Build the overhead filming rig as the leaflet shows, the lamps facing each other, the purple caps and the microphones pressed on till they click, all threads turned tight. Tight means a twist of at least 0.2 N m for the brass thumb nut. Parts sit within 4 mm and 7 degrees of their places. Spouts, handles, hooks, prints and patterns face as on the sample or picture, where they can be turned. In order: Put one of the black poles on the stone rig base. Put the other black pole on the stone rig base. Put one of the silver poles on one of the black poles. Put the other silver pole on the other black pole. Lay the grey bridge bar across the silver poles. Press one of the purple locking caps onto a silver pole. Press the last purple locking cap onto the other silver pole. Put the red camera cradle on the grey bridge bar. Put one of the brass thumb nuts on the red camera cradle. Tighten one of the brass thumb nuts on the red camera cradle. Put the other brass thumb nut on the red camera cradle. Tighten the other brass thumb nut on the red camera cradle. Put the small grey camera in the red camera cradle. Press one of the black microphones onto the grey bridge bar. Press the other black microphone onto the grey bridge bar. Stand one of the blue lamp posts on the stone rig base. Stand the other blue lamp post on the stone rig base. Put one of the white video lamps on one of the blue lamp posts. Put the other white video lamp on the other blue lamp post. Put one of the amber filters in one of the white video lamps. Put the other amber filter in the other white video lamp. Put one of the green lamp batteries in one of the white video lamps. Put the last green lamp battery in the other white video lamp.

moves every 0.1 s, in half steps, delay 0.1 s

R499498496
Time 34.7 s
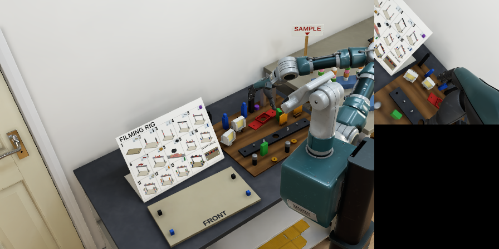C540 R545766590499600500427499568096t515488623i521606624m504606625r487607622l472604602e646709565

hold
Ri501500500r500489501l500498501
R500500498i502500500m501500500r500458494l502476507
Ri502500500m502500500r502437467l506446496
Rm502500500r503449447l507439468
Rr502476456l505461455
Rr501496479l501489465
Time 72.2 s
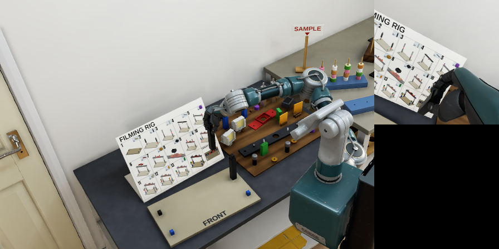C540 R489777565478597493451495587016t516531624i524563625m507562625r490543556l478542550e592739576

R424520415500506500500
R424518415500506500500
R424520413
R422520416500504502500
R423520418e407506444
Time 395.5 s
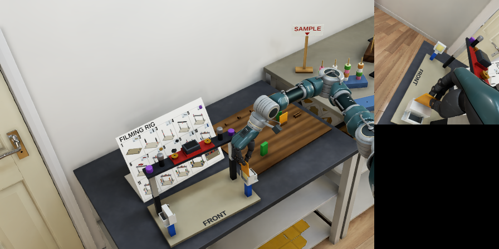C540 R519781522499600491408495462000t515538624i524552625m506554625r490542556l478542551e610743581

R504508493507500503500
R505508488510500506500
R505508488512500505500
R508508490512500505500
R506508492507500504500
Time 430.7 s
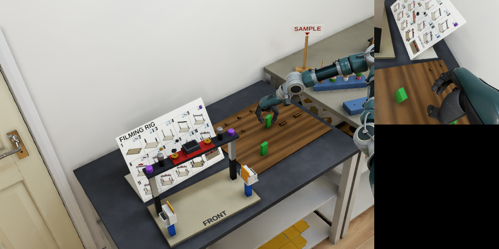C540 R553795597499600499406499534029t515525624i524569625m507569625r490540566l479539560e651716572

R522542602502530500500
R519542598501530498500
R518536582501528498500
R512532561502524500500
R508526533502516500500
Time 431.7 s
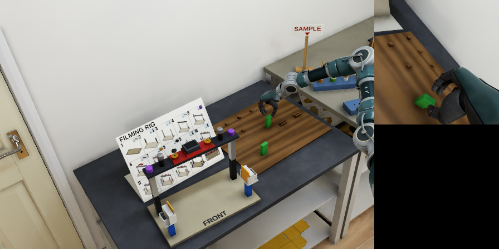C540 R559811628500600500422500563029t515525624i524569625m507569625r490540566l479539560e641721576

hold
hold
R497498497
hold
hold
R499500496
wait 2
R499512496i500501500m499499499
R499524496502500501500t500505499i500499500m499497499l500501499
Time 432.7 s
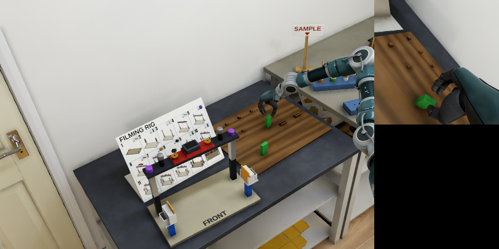C540 R559811628500600500422500563029t515525624i524569625m507569625r490540566l479539560e641721576

R499530496t500501500m500498500l500501500
R501524496t500504500i500496500m500496500e494522508
R501514498m500496501l500500501e499518504
Ri500496500m500496500e500510502
Rt500503500i500496500m500495500
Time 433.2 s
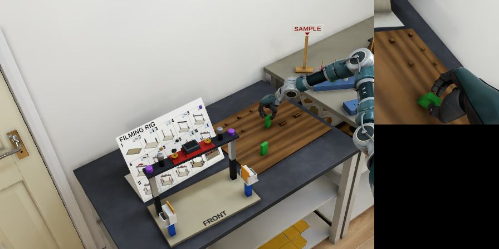C540 R558816628499600501422499563021t515529624i524566625m506564625r490540566l478540560e639724577

Rm500495500
Rt500503500i500496500m500495500
Rt500503500i500496500m500495500
Rt500499500i500496500m500500499
Ri500496500
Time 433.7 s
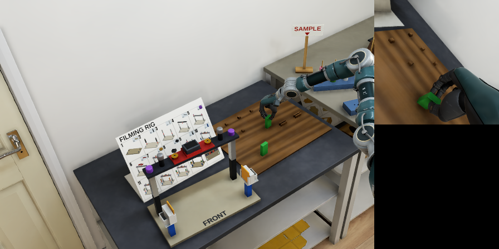C540 R559816628499600501422499563013t515531624i524560625m506558626r490540566l478539560e639724577

Rt500504499i500499500m500497499l501500499
Rt501512497i499498499m500493498r500500498l501500498
Rt502518495i499495498m500491497r500500497l501500497
Rt501518494i499494497m499491496
Ri499493497r500500497l500500497
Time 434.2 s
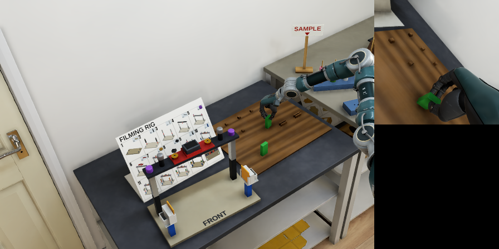C540 R559816628499600501422499563011t516532624i524559625m507557625r490540564l479539558e639724577

Rt501516495r500500497
Rl500500498
Rr500500497l500501498
R499496496
R499480496m500491496r500501497l500501498
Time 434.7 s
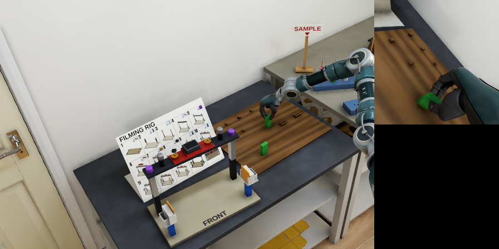C540 R559816628499600501422499563010t516533624i524559625m506557625r491540560l479540555e639724577

R499462494500498500500
R499456486500492500500l500501498
R495460472500486500500r499501499
R487458444500480500500
R479450419498474500500
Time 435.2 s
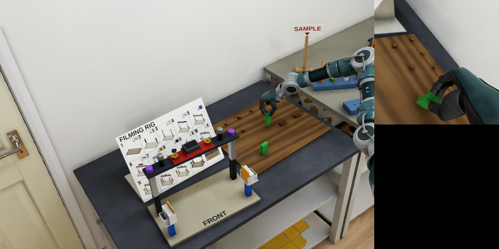C540 R558809625499600501419499559010t516533624i524559625m507557625r490541557l478541552e643722576

R476444401500468500500m499490496r500502499l500500499
R474444397500466500500
R473446393500468500500
R471448394498468500500
R470448392498466500500
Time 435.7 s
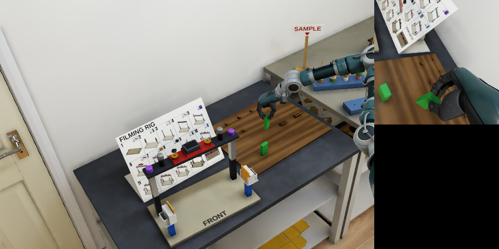C540 R552796602499600501407499536010t516533624i524559625m506557626r490543556l478542551e649717573

R471448394498466500500
R471450394498466500500
R469450394498466500500
R468452390500464500500
R468454390500464500500
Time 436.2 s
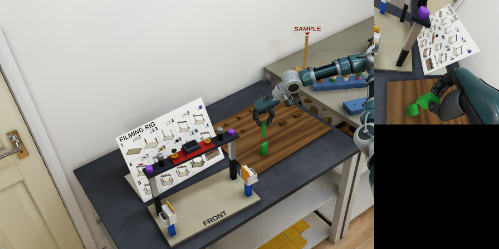C540 R545783576499600500400499508010t516533624i524559625m506557626r490543556l478542551e650717572

R466460391498464500500
R464464391498464500500
R461470390500462500500
R459476387500462500500
R455488389498460500500
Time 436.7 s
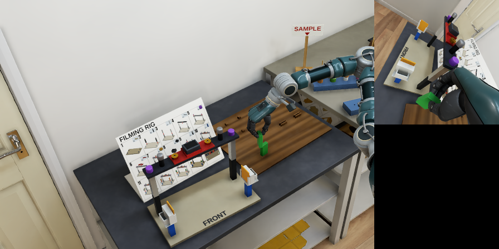C540 R536773549499600500403499476010t516533624i524559625m506557626r490543556l478542551e639722577

R455498396498462499500
R463506414500468500500t500516495i499494499m499490495
R473512437500476500500
R490518465
R499524486
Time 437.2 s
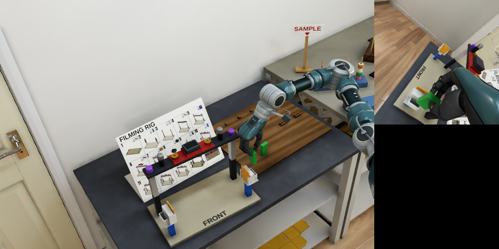C540 R526773526499600500414499449010t516533624i524559625m506557625r490543556l478542551e617736581

R503518497
hold
hold
R501498498500498500500
hold
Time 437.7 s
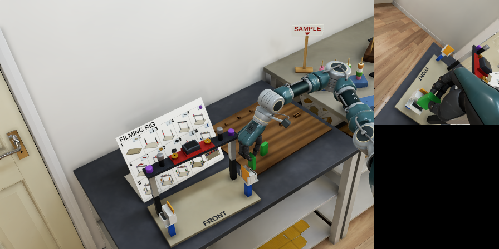C540 R526777524499600500415499447010t516533624i524559625m506557625r490543556l478542551e616737581

hold
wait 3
R504498499
hold
hold
hold
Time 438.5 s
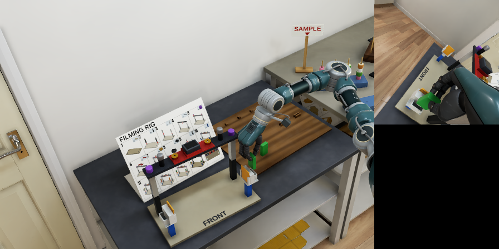C540 R526777525499600499415499447010t516533624i524559625m506557625r490543556l478542551e616737581

hold
R506502499499498504500
R508504498
R508508498499498504500t499516495i499494497m500489494
R503510497
R500512498
R500510498
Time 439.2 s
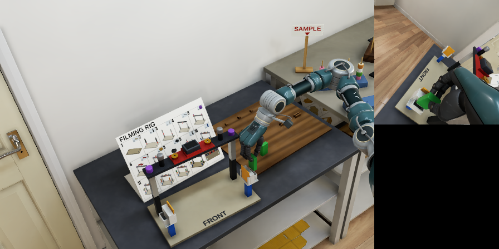C540 R527778525497600499416496446010t515532624i524558625m507556625r490543556l478542551e618735581

R499510496
R501510496
R501510496
R501510498
R501512498
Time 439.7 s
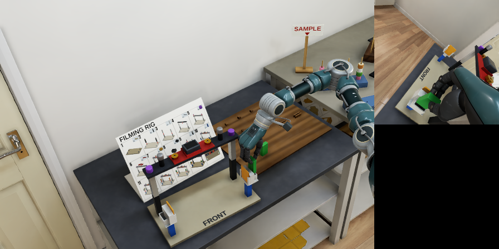C540 R526781524497600499416497446010t515532624i524558624m507556625r490543556l478542551e618735581

R501512498
R501510498
R501510498
R501510498
R501512498
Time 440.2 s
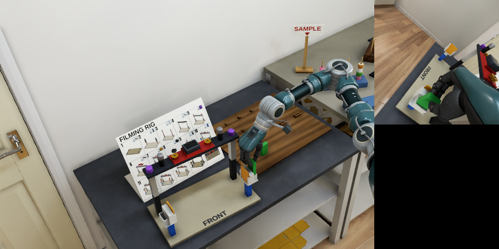C540 R526784524497600499416496446010t515532624i524558624m507556625r490543556l478542551e618735581

R501514498
R501498498t500516495i499496499
hold
hold
hold
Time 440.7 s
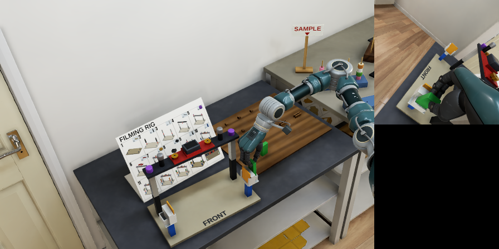C540 R526785524497600499416497446010t515532624i524558625m507556625r490543556l478542551e618735581

hold
hold
hold
R501488498
R501480498
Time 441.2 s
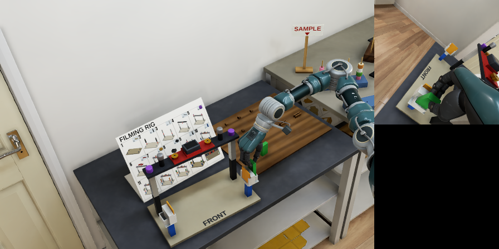C540 R526785524497600499416497445010t515532624i524558625m507556625r490543556l478542551e617735581

R501474498
R501474498
R501474498
R501476498
R501476498
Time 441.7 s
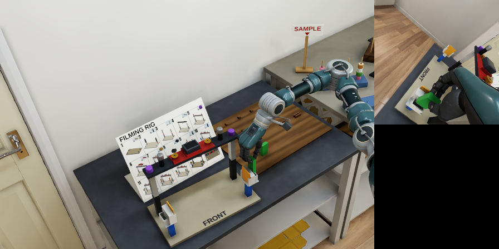C540 R526780524497600499416497445010t515532624i524558625m507556625r490543556l478542551e617735581

R501478498
R501486498
hold
hold
hold
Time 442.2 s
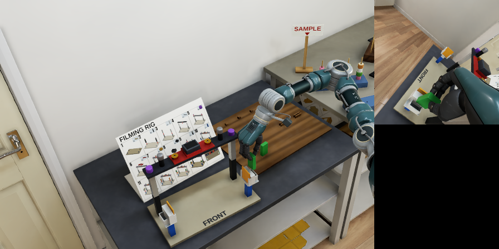C540 R526776524497600499416497446010t515532624i524558625m507556625r490543556l478542551e617736581

hold
hold
hold
hold
hold
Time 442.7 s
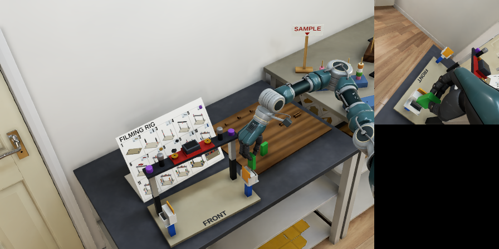C540 R526776524497600499416496446010t515532624i524558625m507556625r490543556l478542551e617736581

Rt501517495m498489494
hold
hold
hold
hold
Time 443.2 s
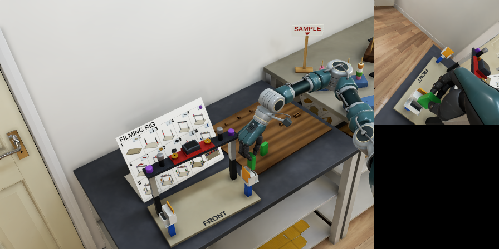C540 R526776524497600499416497446010t516532624i524559625m505556625r490543556l478542551e617736581

hold
R503476497502500500500
R503458495504500501500
R506452490511500502500
R507466488515500501500
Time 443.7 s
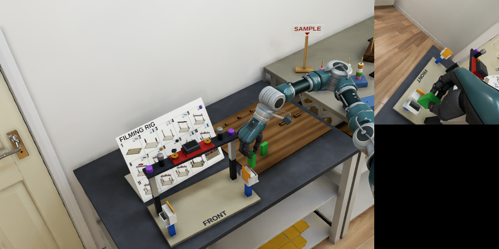C540 R526772524497600500416497446010t516532624i524559625m505556625r490543556l478542551e616736581

R507494488513500501500
R504522491509500502500
R505540495t499517494
R503540497
R503528497
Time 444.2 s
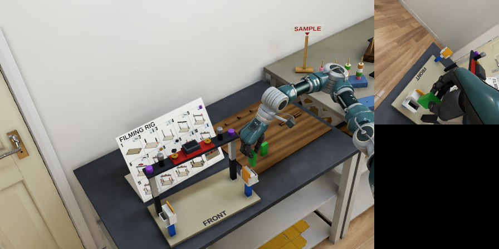C540 R527773523495600508416501445010t516532624i524559625m505556625r490543556l478542551e613738581

hold
R501500498
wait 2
R503498497
R503502497500496498500
R505504497499494496500
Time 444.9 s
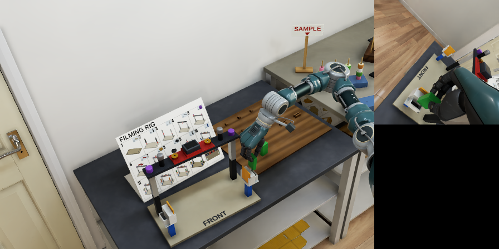C540 R527776523495600508416501445010t515532624i524559625m505556625r490543556l478542551e614737581

R505504497499494494500
R503504497
R501506496
R501510498
R501510498
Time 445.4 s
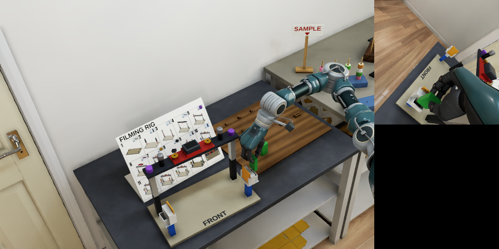C540 R528778522498600508418503443010t515532624i524559625m505556625r490543556l478542551e614738581

R501510498
R500510498
R499512496t498516495
R500510498
R501510498
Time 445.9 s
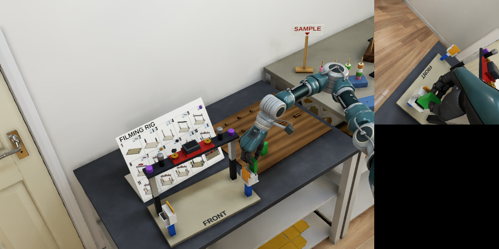C540 R527781522498600508418503443010t515532624i524559625m505556625r490543556l478542551e614738581

R501510498
R501512498
R501510498
R502510500
R500510502498500499500
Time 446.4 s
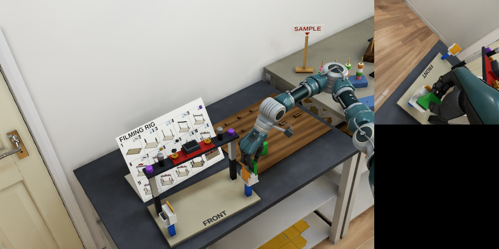C540 R527784522498600508418503443010t515532624i524559625m505556625r490543556l478542551e614738581

R499510504
R499508504498500499500
R499508504498500499500
R499510502496502499500
R499510502496502499500
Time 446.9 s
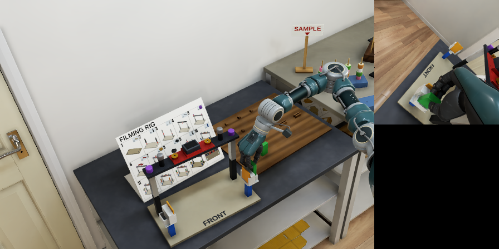C540 R526787523499600506418503442010t515532624i523559625m505556625r490543556l478542551e614738581

R500510502498500499500
R502510501
R502510500
R501510498
R501508498
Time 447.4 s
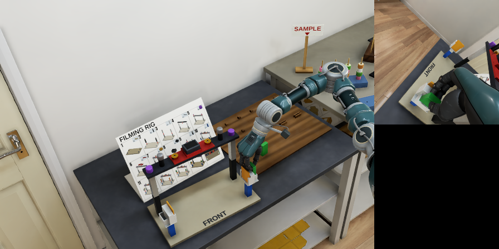C540 R526790524500600504418502443010t514532624i523558625m505556625r490543556l478542551e614737581

hold
hold
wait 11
Rt499517494m501490495
hold
hold
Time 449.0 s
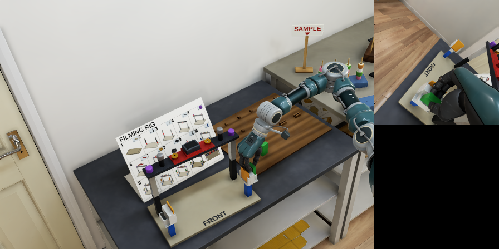C540 R526790524500600503418502443010t515532624i523558625m506556624r490543556l478542551e614737581

R503502497
Rt499514496i499497499m499493497
Rt499505499i500499500m500497499
R501498498t500499500i500501500m500501500
Rt500499500i500501500
R501496498t500499500i500502500m500502500
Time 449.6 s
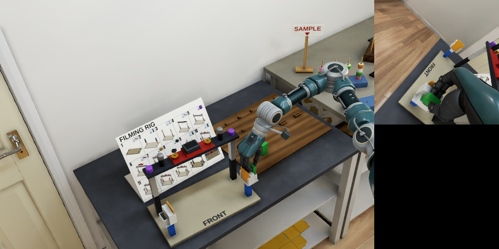C540 R526790524500600503418502443013t515530625i524559625m506557625r490543556l478542551e614737581

R503488497500502500500t500498500i500502500m500503500
R504476499500504500500t500497500i500503500m500504500
R506472501500512500500
R510474506500520500500t500500499m500504500r500499502l500499501
R518478514500530500500t500497499i500506500m500508500r500498506l501498505
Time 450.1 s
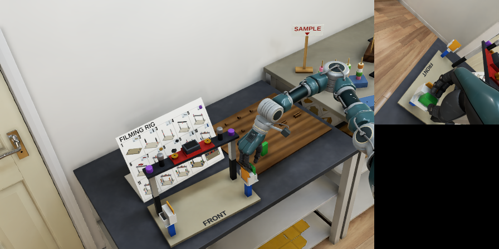C540 R527786525501600503415502447019t515527625i523563625m506561625r490543556l478542551e615737581

R524482525500538500500t500497500r500498504l501499504
R530488532500542500500r500497504l501499506
R534494539500542500500r500498504
R533502545500540502500l500499504e557456489
R533506552500540502500l500500502
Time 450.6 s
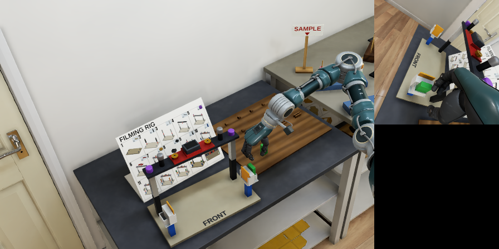C540 R533783532501600502402502478029t514524624i523568625m506569625r490539563l479539558e625727580

R532512558498540500500r500501502
R531516562500542500500
R530520567500542500500
R527520570500540502500
R525522572500540502500
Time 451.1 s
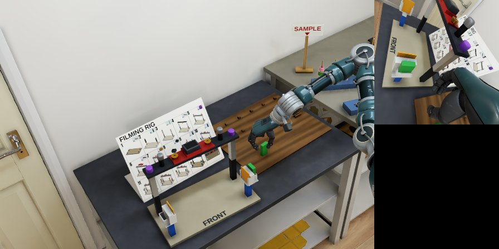C540 R540787548501600501401501514029t514524624i523568625m506569625r490540566l479539559e637718576

R525526572500542500500
R523528573500542500500
R521528573502540500500
R517530570502540501500
R512532567500542502500
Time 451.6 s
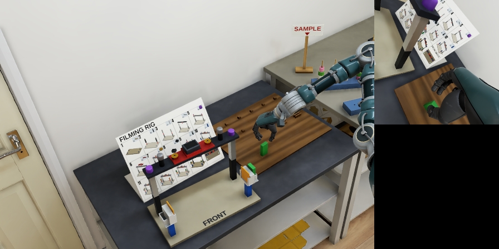C540 R546794567500600500412500547029t514524624i523568625m506569625r490540566l479539559e643715574

R506540558500542502500
R501546549502540500500
R500548533502534500500
R500544518502528500500
R501538506500520500500
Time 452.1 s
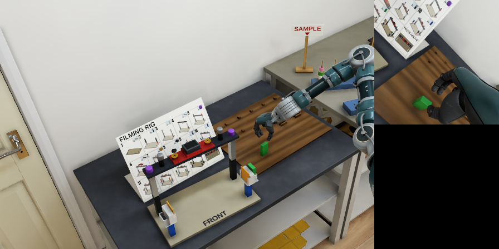C540 R547805580499600500432500574029t514524624i523568625m506569625r490540566l479539559e638719576

R502530500
R500518498500504500500
hold
R501500498
hold
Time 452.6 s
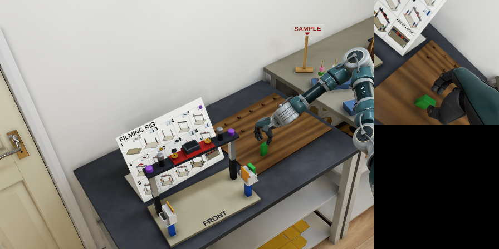C540 R547810581500600500438500578029t514524624i523568625m506569625r490540566l479539559e634723578

hold
R501510498502496501500t501503499
R503522497502494501500t501507499i500498500m500498500r500500499l500500499
R503530497t500505500i500496500m500496500r500500501l501500500
R502528500
R500516498t500502500i500496500m500496500r500500501l500500501
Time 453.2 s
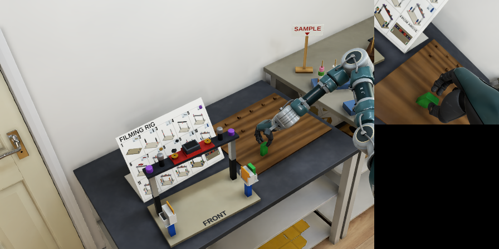C540 R547815581499600501436499577021t515530624i524566625m506566625r490540566l479539559e634723578

R501506498t500503500i500496500m500496500
Rt500503500i500496500m500496500e504506501
Rt500503500i500496500m500496500
Rt500503500i500496500m500496500
Rt500499500i500496500m500496500
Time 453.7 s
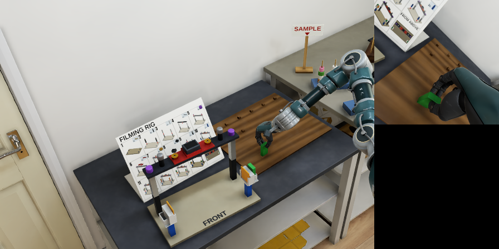C540 R547816581499600501436499577013t515532624i524561625m506561625r490540566l478539560e633725579

Rt500504498i500499499m500499499
Rt501512496i499497498m500497498r500500497l501500498
Rt502519494i499495498m499495497
Rt502516495i499493498m499493497r500500497l501500497
R500496498r500500497l501500497
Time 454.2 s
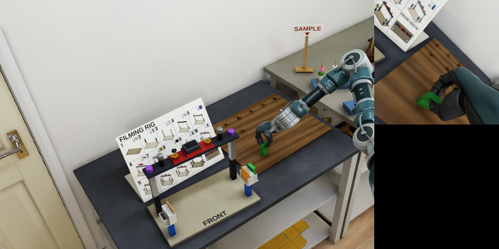C540 R547816581499600501436499577010t515535623i524560625m506560625r490540564l479539558e633725579

R500480498i498491497r500500497
R499462496r500500497l500500498
R499454488r500500497l500500498
R496456476
R487448456500494500500r500501497l500501498
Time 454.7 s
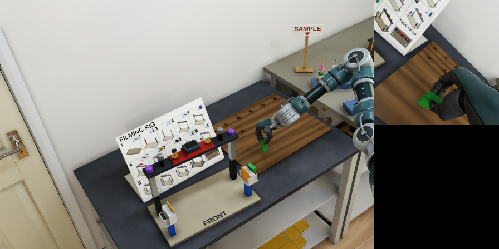C540 R547810579499600501436499577010t515535624i523560625m506560625r491540560l479539554e635723578

R481434437500486500500
R478424423500480500500
R478422417500476500500t501514496r499501499l500501498
R476422415500474500500
R476422415498474500500
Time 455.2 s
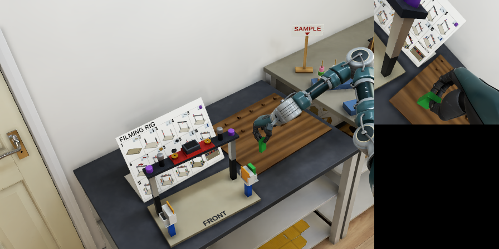C540 R542793563499600501425498567010t515534624i523560625m506560625r490541557l479541552e636723578

R471422414498474500500t501514495i499492497r500502499
R467424415500472500500
R459430413500470500500
R451434415500470500500
R441440415500470500500
